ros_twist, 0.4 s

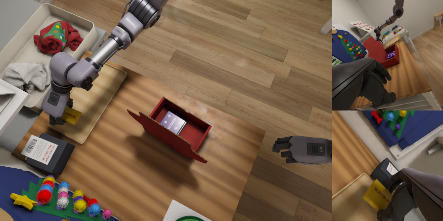R 614 -515 87, 9 -22 -97, 99 8 7, 49, tips 14 8 124, 23 72 125, 5 73 125, -12 41 58, -27 39 53. L 392 235 153, 4 -13 -99, -29 95 -14, 31, tips 15 -23 125, 23 -70 125, 5 -70 125, -11 -40 66, -27 -38 59. Base. Camera 670 -23 890, -29 -18 -94, -46 89 -3

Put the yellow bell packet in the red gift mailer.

right_twist: {linear: {x: -0.022, y: 0.008, z: 0.004}, angular: {x: 0.00, y: 0.00, z: 0.03}}
right_gripper: {position: 0.035}
right_thumb: {thumb_x: 0.000, thumb_y: 0.000, thumb_z: 0.000}
right_index: {index_x: 0.000, index_y: 0.000, index_z: 0.000}
right_middle: {middle_x: 0.000, middle_y: 0.000, middle_z: 0.000}
right_ring: {ring_x: 0.000, ring_y: 0.003, ring_z: -0.004}
right_little: {little_x: -0.001, little_y: 0.002, little_z: -0.004}
left_twist: {linear: {x: 0.000, y: 0.000, z: 0.000}, angular: {x: 0.00, y: 0.00, z: 0.00}}
left_gripper: {position: 0.032}
left_thumb: {thumb_x: 0.000, thumb_y: 0.000, thumb_z: 0.000}
left_index: {index_x: 0.000, index_y: 0.000, index_z: 0.000}
left_middle: {middle_x: 0.000, middle_y: 0.000, middle_z: 0.000}
left_ring: {ring_x: 0.000, ring_y: 0.000, ring_z: 0.000}
left_little: {little_x: 0.000, little_y: 0.000, little_z: 0.000}
cmd_vel: {linear: {x: 0.000, y: 0.000}, angular: {z: 0.000}}
